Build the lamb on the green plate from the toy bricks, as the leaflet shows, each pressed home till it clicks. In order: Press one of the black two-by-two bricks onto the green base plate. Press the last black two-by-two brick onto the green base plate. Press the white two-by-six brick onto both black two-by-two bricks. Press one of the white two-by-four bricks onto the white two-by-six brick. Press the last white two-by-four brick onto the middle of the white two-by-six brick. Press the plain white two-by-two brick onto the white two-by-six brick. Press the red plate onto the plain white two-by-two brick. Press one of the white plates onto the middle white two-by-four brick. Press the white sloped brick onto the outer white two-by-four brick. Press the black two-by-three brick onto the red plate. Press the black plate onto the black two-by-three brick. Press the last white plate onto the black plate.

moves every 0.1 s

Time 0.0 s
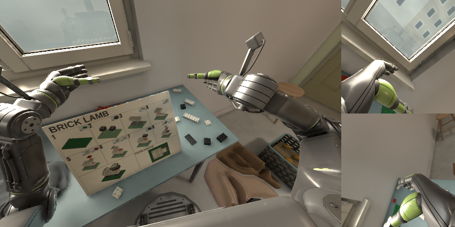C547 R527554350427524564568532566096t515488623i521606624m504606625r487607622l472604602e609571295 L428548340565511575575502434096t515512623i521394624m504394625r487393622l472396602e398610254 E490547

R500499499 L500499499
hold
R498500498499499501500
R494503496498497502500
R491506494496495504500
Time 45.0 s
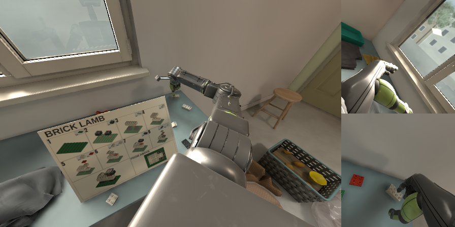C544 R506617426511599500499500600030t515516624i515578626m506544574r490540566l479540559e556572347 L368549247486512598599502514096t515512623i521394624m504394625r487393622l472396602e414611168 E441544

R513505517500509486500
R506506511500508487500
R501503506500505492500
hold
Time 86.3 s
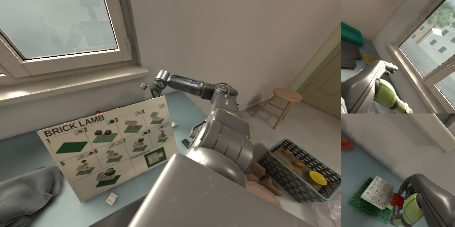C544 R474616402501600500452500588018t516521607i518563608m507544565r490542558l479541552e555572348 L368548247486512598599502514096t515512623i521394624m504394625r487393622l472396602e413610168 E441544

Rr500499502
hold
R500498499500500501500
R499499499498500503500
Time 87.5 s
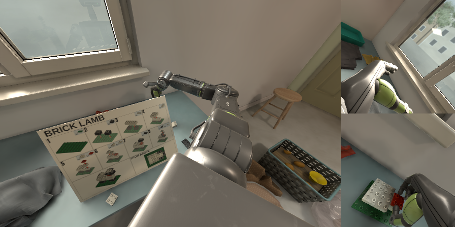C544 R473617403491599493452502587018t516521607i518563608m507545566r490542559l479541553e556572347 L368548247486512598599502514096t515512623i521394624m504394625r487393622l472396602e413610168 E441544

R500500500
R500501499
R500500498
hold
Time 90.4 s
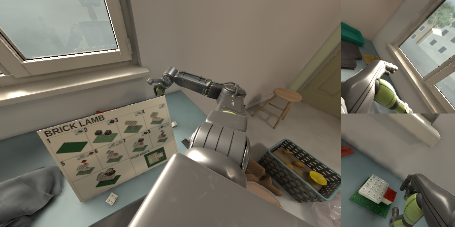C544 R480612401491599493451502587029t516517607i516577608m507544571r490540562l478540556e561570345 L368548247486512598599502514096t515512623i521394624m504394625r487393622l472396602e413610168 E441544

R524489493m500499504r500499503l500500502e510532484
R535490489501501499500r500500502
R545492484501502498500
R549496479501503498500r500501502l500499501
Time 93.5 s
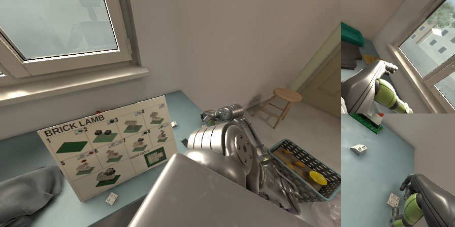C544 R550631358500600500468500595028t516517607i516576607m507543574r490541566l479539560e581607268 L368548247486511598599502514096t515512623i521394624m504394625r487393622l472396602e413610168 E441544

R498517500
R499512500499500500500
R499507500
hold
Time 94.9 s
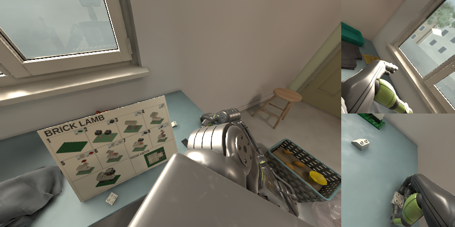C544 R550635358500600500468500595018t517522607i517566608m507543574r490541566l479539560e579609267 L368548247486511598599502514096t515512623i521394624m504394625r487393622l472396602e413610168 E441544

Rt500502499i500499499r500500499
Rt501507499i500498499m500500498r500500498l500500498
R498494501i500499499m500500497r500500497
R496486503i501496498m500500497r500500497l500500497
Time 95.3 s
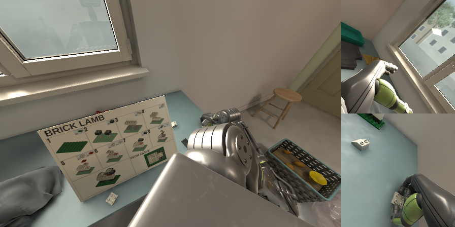C544 R550635358500600500468500595016t517523607i517566608m507543572r490541565l479539558e579609267 L368548247486511598599502514096t515512623i521394624m504394625r487393622l472396602e413610168 E441544

R490479508t500504498i501494497m500500497r500500497
R481474516t499505498i501493497m500500497r500500497l501500498
R473475524500499500500i501492497m500500497r500500497l501501498
R467478530500497500500
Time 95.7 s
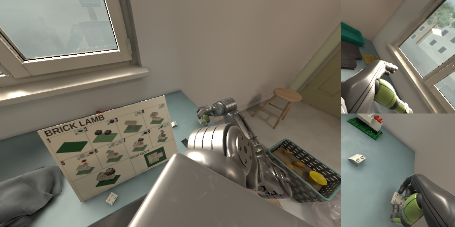C544 R543625365500600500468500595015t517524607i517566608m507543568r491540561l479540556e581607280 L368548247486511598599502514096t515512623i521394624m504394625r487393622l472396602e413610169 E441544

R463481533500497500500t499506497m500500497r500500497l500500498
R461484534500497500500
R460486533500497500500m500500497r499501497l500500498
R459488532501497500500
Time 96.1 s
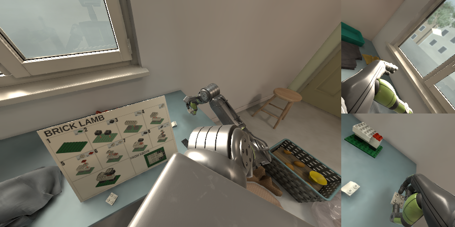C544 R526618379500600499463501593015t517524607i517566608m507543565r490541558l479540553e578604304 L368548247486511598599502514096t515512623i521394624m504394625r487393622l472396602e413610168 E441544

R458489530501497500500
R457490529500497500500m500501498r500501499l500501499
R455490527500497500500
R453491524501497501500
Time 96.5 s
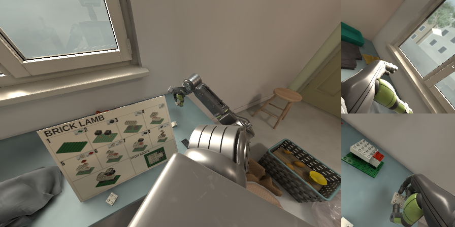C544 R508614392501600499459501591016t517524607i517566608m507544563r490542557l478541552e570596325 L368548247486512598599502514096t515512623i521394624m504394625r487393622l472396602e413610168 E441544

R451493521501497501500m500501500r500501499l500501499
R450494517501497501500
R450494512501497501500e478469532
R452496506500497501500
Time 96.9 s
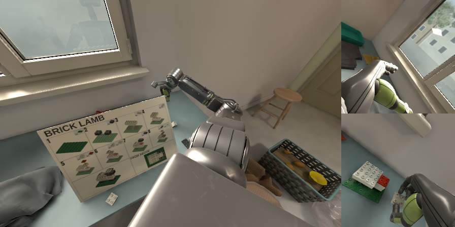C544 R487611400501600500455500589016t517524607i517566608m507545563r490543556l478542551e561584340 L368548247486512598599502514096t515512623i521394624m504394625r487393622l472396602e413610168 E441544

R455499502500497501500
R457502496500497501500
R459504492
R469508491
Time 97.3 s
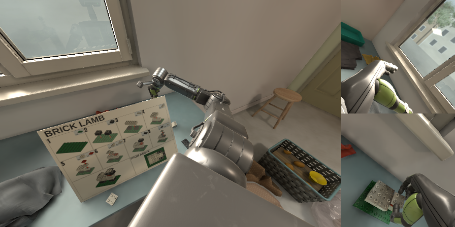C544 R469612400501600500453501588016t517524607i517566608m507545563r490543556l478542551e548582347 L368548247486512598599502514096t515512623i521394624m504394625r487393622l472396602e413610168 E441544

R482510492501499501500
R493506495
R498501497
hold
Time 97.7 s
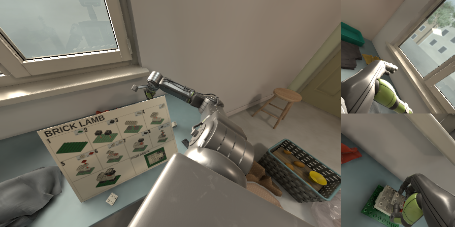C544 R465615398500600500452500588016t517524607i517566608m507545563r490543556l478542551e545585347 L368548247486512598599502514096t515512623i521394624m504394625r487393622l472396602e413610168 E441544

hold
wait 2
R501498498
R502498498
hold
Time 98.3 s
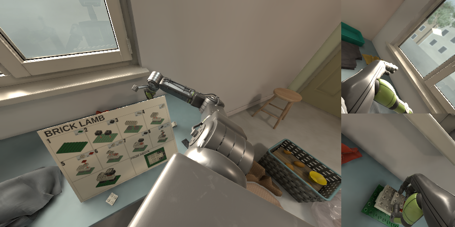C544 R465615398500600500452500588016t517524607i517566608m507545563r490543556l478542551e545585347 L368548247486512598599502514096t515512623i521394624m504394625r487393622l472396602e413610168 E441544

hold
hold
R501499499498500504500
R502499499495500507500
R503499500494500508500
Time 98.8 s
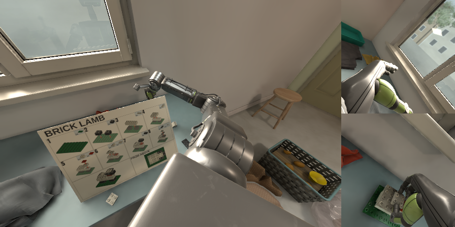C544 R465615398495600497452500588016t517524607i517566608m507545563r490543556l478542551e547585346 L368548247486512598599502514096t515512623i521394624m504394625r487393622l472396602e413610168 E441544

R502499500494500509500
R502500500495500509500
R502500500495500509500t498505497
R502500499494500509500
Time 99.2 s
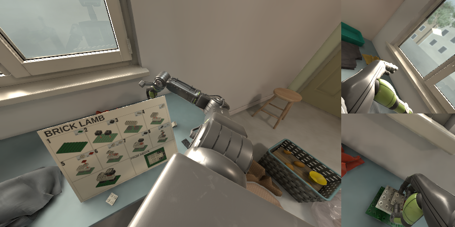C544 R465616398482598489452501587016t516524607i517566608m507545563r490543556l478542551e551586344 L368548247486512598599502514096t515512623i521394624m504394625r487393622l472396602e413610168 E441544

R502500499495500508500
R501501500497500505500
R501502500
R501502500
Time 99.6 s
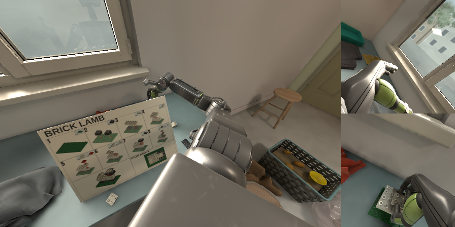C544 R466616398474595483451502587016t515525607i517566608m507545563r490543556l478542551e552588343 L368548247486512598599502514096t515512623i521394624m504394625r487393622l472396602e413610168 E441544

hold
R500500500
R500500500
R500500499
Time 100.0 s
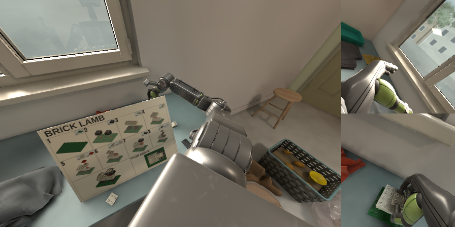C544 R466617398474595483451502587016t515525607i517566608m507545563r490543556l478542551e552588343 L368548247486512598599502514096t515512623i521394624m504394625r487393622l472396602e413610168 E441544

R500500498
hold
hold
R500499499
R500497499
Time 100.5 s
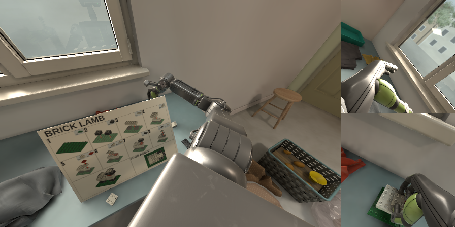C544 R466617398474595484451502587016t515525607i517566608m507545563r490543556l478542551e552588343 L368548247486512598599502514096t515512623i521394624m504394625r487393622l472396602e413610168 E441544

R500497499500503500500
R499497498500506500500
hold
R500499499
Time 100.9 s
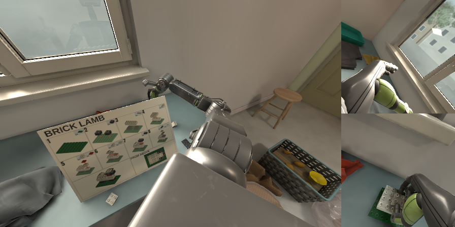C544 R466617398473595485456502590016t515525607i517566608m507545563r490543556l478542551e552588343 L368548247486512598599502514096t515512623i521394624m504394625r487393622l472396602e413610168 E441544

R501500500
R501501500
R501500500
R500500500
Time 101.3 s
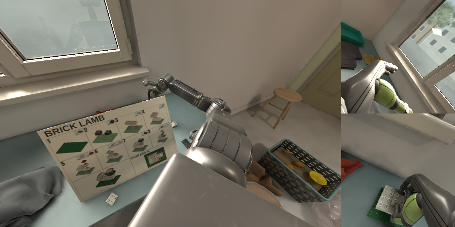C544 R466618398473595485456502590016t515525607i517566608m507545563r490543556l478542551e552589342 L368548247486512598599502514096t515512623i521394624m504394625r487393622l472396602e413610168 E441544

R500501499
hold
hold
R500504499t501509496i503487494
R500508499t501513494i503484492
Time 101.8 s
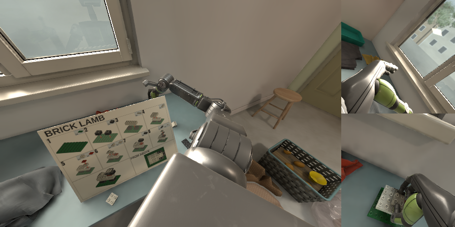C544 R466618398473595485456502590016t515525607i518566608m507545563r490543556l478542551e552589342 L368548247486511598599502514096t515512623i521394624m504394625r487393622l472396602e413610168 E441544

R500511499
R500513498i502485493
R500512498
hold
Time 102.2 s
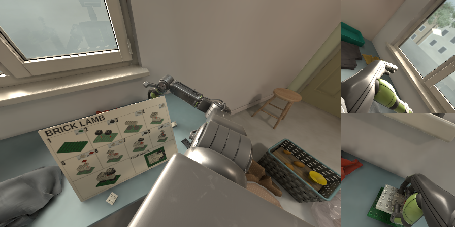C544 R466619399472595486456501590016t516525607i518567608m507545563r490543556l478542551e552590343 L368548247486511598599502514096t515512623i521394624m504394625r487393622l472396602e413610169 E441544

R500506499t502515494
R500500499
R500499499
hold
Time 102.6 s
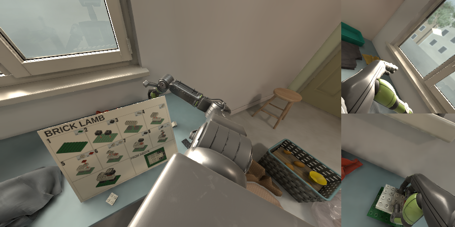C544 R466619398473595485456502590016t516525607i518566608m507545563r490543556l478542551e552589342 L368548247486512598599502514096t515512623i521394624m504394625r487393622l472396602e413610168 E441544

hold
R500498498t502511496i502488495
Rt501504499i501496499
R500497499t500499500i500501500
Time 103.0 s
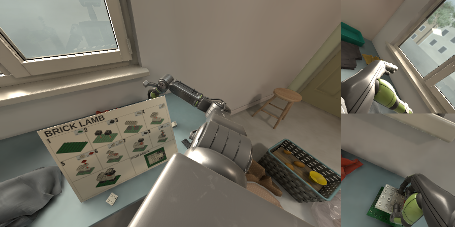C544 R466619398473595485456502590016t517525608i518566608m507545563r490543556l478542551e552589342 L368548247486512598599502514096t515512623i521394624m504394625r487393622l472396602e413610168 E441544

R500496499t499497500i499504500
R503489498500501501500t499494501i499506500
R509483496499503503500t498492500i498511499m500499505r500500503l501498502
R521482490498505506500t499494499m500499506r500499504l500499503
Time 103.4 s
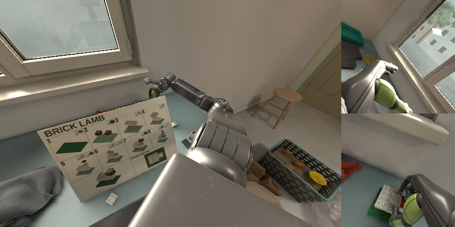C544 R468615397471595485458502591025t515519608i517573608m507545564r490542556l478541551e554588342 L368548247486512598599502514096t515512623i521394624m504394625r487393622l472396602e413610168 E441544

R532484484497506508500t500497499m500500506r500498507l501498506
R541490478497507509500i500501500m500500506r500499504
R545496474497507509500t501500500m500499505r500500504l500500502
R546503471498506508500r500500502l500500502
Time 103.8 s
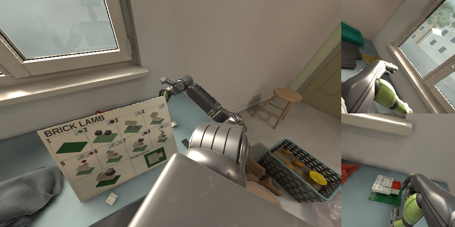C544 R486611388456588485468500595030t516516607i516578607m507544573r490541563l478540557e566597328 L368548247486511598599502514096t515512623i521394624m504394625r487393622l472396602e413610168 E441544

R544506468498506507500r500500502
R540509465498505506500m499500501r500500502l501499502
R536510463499504505500
R530511463m500500501r500499501l500500501
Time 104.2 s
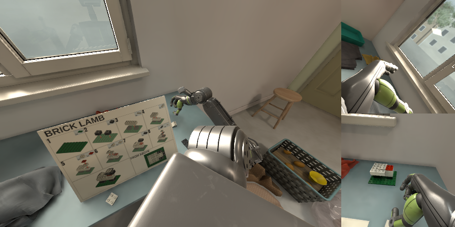C544 R502615373447584487475499597029t516516607i516578607m506543574r490541565l479539559e574608304 L368548247486511598599502514096t515512623i521394624m504394625r487393622l472396602e413610168 E441544

R523511466
R514511474
R507510483
R503506492
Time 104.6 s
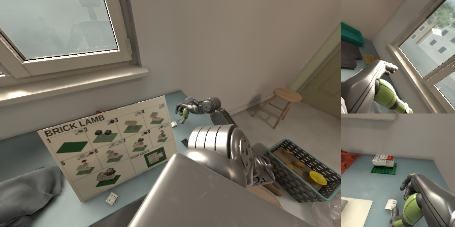C544 R508619364447584487475499597029t516516607i516578607m506543574r490540566l479539559e577611288 L368548247486511598599502514096t515512623i521394624m504394625r487393622l472396602e413610168 E441544

hold
hold
R499499500
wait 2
R498500500
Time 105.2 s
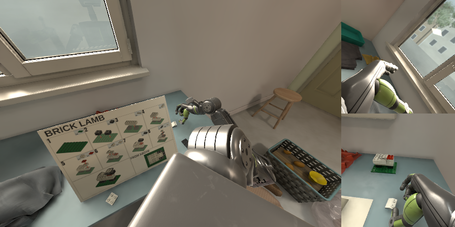C544 R509619363447584486474500597029t516516607i516578607m506543574r490540566l479539559e577611287 L368548247486511598599502514096t515512623i521394624m504394625r487393622l472396602e413610168 E441544

hold
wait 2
Rt500500501i499501502
Rt501496508i498507510
Rt502487515i498517516
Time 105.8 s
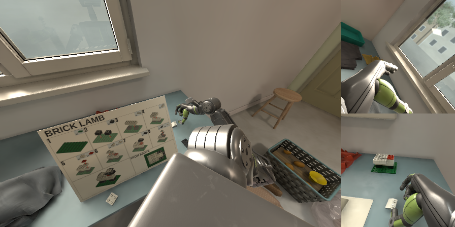C544 R508619363447584486474500597032t516515610i515580611m506543574r490540566l479539559e577611287 L368548247486511598599502514096t515512623i521394624m504394625r487393622l472396602e413610168 E441544

Rt500478514i500521513
Rt497478508i501515506
Rt499486502
Rt499494500i500505500
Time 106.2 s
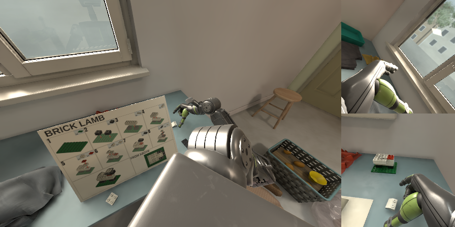C544 R508619363447584486474500597068t515489624i515602624m506543574r490540566l479539559e577611287 L368548247486511598599502514096t515512623i521394624m504394625r487393622l472396602e413610168 E441544

Rt500497499
hold
R499500500t500501500i501499500
R497501500t500517501i500488501
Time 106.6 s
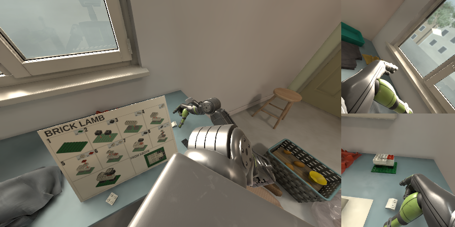C544 R508620363447584486474500597068t515489623i515602625m506543574r490540566l479539559e577611287 L368548247486511598599502514096t515512623i521394624m504394625r487393622l472396602e413610168 E441544

R493503499i500488501
R491506499t500514501i500489500
R492508499t500513500i500490500
R495509499t500513500i500488500
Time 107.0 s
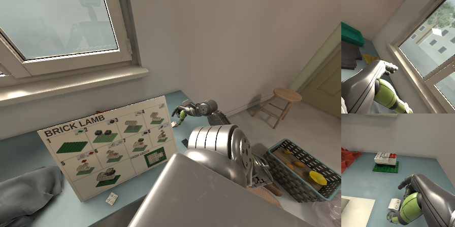C544 R505623363447584486474500597040t515510625i515586626m506543574r490540566l479539559e576612287 L368548247486511598599502514096t515512623i521394624m504394625r487393622l472396602e413610168 E441544

R497510499t500506500i500489500
R499510500t500504500i500496500
R500510500t500502500i500495500
R499510500499500500500i500497500
